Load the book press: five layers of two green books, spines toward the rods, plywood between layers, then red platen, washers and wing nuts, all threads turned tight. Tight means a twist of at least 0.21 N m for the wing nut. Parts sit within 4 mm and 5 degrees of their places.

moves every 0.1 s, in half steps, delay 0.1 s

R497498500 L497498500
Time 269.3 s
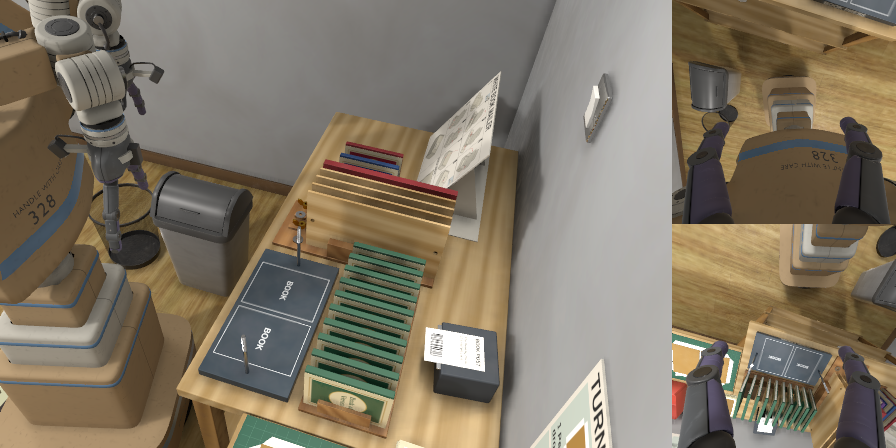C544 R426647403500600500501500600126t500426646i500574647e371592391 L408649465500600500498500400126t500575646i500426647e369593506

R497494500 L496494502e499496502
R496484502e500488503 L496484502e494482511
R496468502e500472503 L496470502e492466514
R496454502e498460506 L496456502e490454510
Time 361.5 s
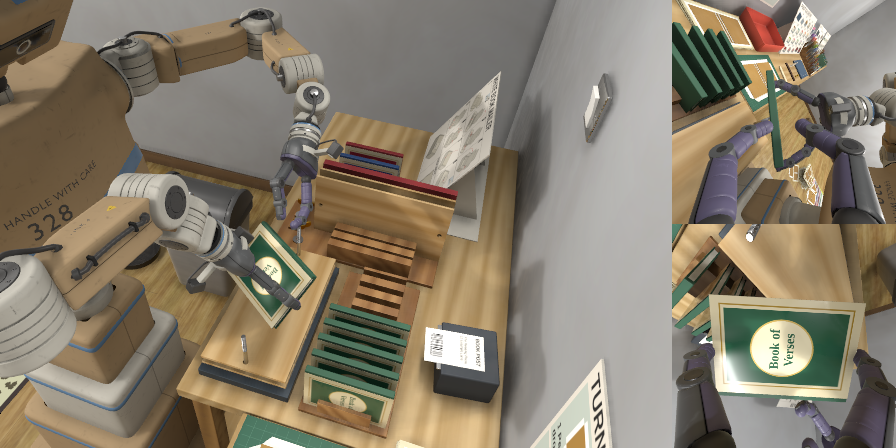C544 R482673395545583534441500581126t500415640i500585639e427607323 L491654412488543411447421469024t500521645i500480646e468622523

R494506498522558533500 L531498484522480485500t500487496i500519493
R493508499527570539500e510510520 L540534468531474476500t500501501i500499501
R494510498529574541500 L548558459537468473500t500505503i500492504
R493508499528578542500 L553574452541466471500
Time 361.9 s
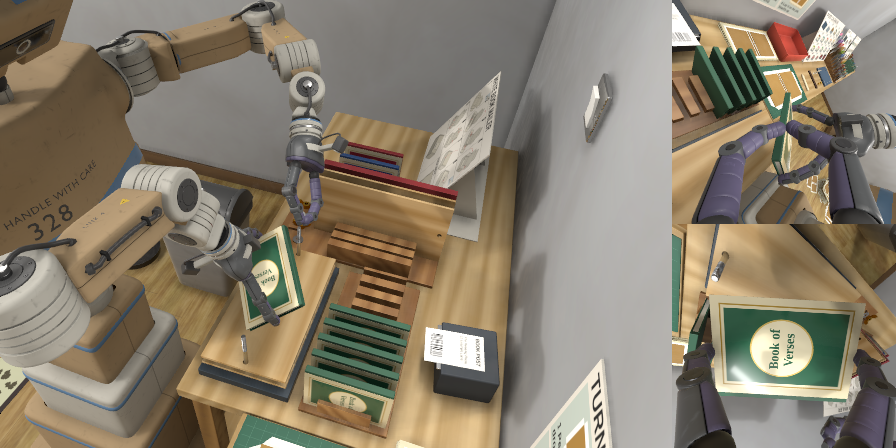C544 R481675395538588530482475595126t500415640i500585639e429608326 L498656409506558419444434449002t500512643i500493642e470616518

R493510499528578545500 L554578451542464469500t500505502e542476383
R493508499526578541500e507504521 L553578452540464468500e534478369
R493508499522578537500e504492521 L550576456536466470500
R493508499517582536500e503482528 L547572460531472474500
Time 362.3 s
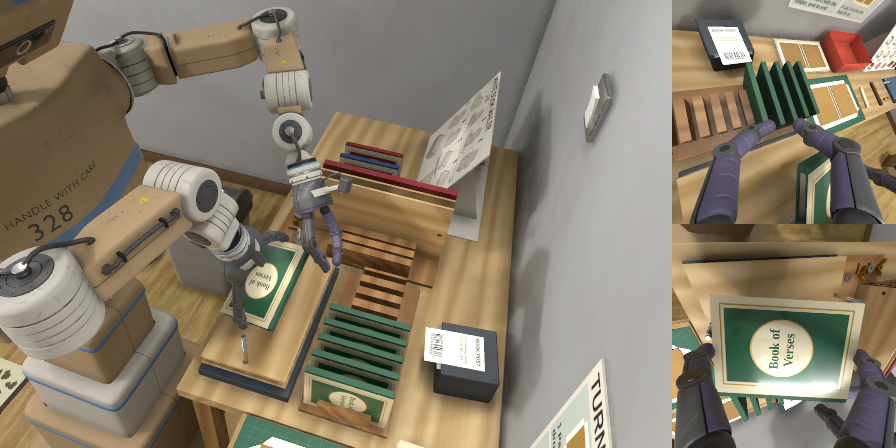C544 R480678394526592529544462581126t500415640i500585639e431611330 L511673400536573442449464422020t500518646i500482647e478611497

R493508499512582537500e504482537 L539568470522480482500
R493510499507584536500e504480544 L532562479514486488500
R494508501506584535500e505494545 L524552489
R494510501506584535500e505500542 L515536494
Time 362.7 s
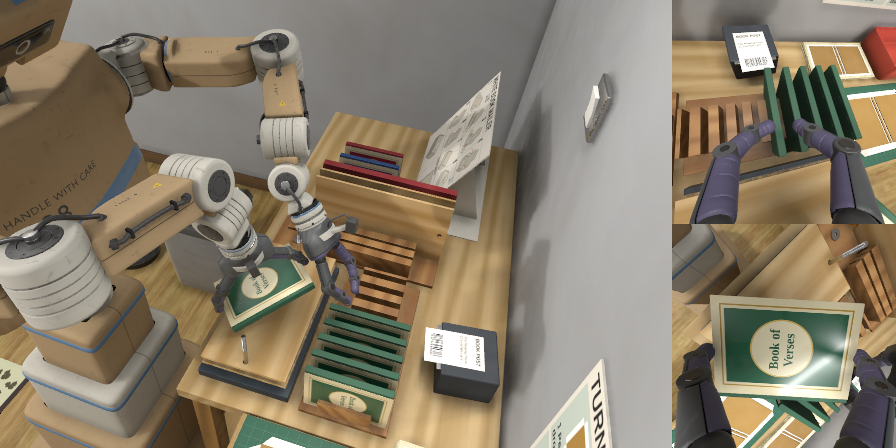C544 R479681394517596523589475538126t500415640i500585639e432607337 L520686395550576458457480412020t500519646i500482647e480614477

R493512499506582535500e506510541 L505520497
R493520499505572529500e507520536 L500506497
R493536499504558524500e507532526 L498502499
R494554498503538515500
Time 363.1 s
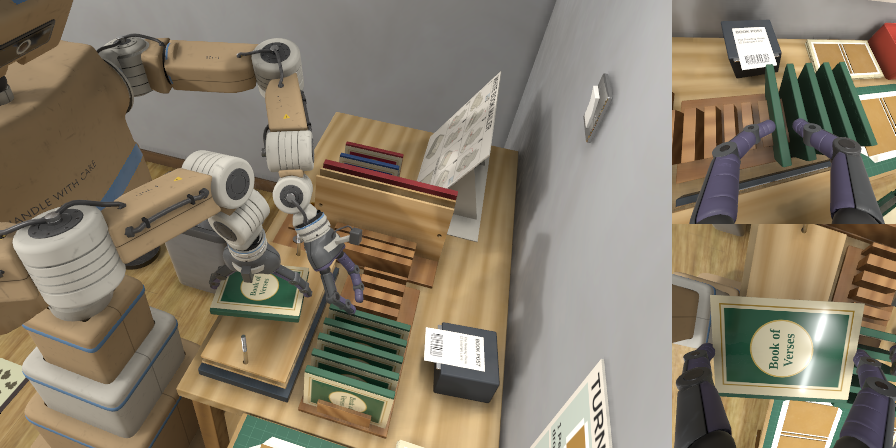C544 R479685394506598521599497484126t500415640i500585639e433609345 L522691394551576459457481412020t500519646i500482647e480618474

R494572498501518506500
R496580499
R496578499500500500500
R497564498t500516506i500479508
